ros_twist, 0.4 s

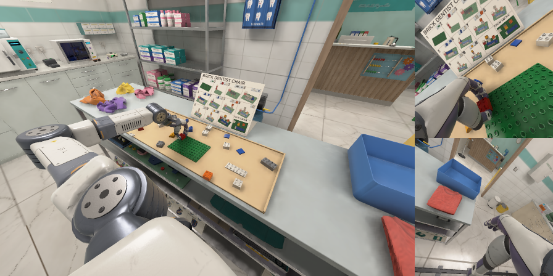R 349 -489 307, 0 0 -100, 100 0 0, 96, tips 15 -12 123, 21 106 124, 4 106 125, -13 107 122, -28 104 102. L 375 633 35, 5 -1 -100, -94 -33 -5, 25, tips 15 -28 123, 23 -68 125, 6 -69 125, -10 -43 56, -22 -42 51. Base. Head 52 39. Camera 100 64 518, 48 61 -63, 78 -62 0

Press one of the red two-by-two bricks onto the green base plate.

right_twist: {linear: {x: 0.000, y: 0.000, z: 0.000}, angular: {x: 0.00, y: 0.00, z: 0.00}}
right_gripper: {position: 0.096}
right_thumb: {thumb_x: 0.000, thumb_y: 0.000, thumb_z: 0.000}
right_index: {index_x: 0.000, index_y: 0.000, index_z: 0.000}
right_middle: {middle_x: 0.000, middle_y: 0.000, middle_z: 0.000}
right_ring: {ring_x: 0.000, ring_y: 0.000, ring_z: 0.000}
right_little: {little_x: 0.000, little_y: 0.000, little_z: 0.000}
left_twist: {linear: {x: 0.000, y: -0.001, z: 0.031}, angular: {x: 0.00, y: 0.00, z: 0.00}}
left_gripper: {position: 0.037}
left_thumb: {thumb_x: -0.006, thumb_y: 0.083, thumb_z: 0.025}
left_index: {index_x: 0.002, index_y: -0.056, index_z: 0.013}
left_middle: {middle_x: 0.001, middle_y: -0.049, middle_z: 0.012}
left_ring: {ring_x: 0.000, ring_y: 0.001, ring_z: 0.003}
left_little: {little_x: 0.000, little_y: 0.000, little_z: 0.000}
cmd_vel: {linear: {x: 0.000, y: 0.000}, angular: {z: 0.000}}
head: {pan: 0.00, tilt: 0.00}
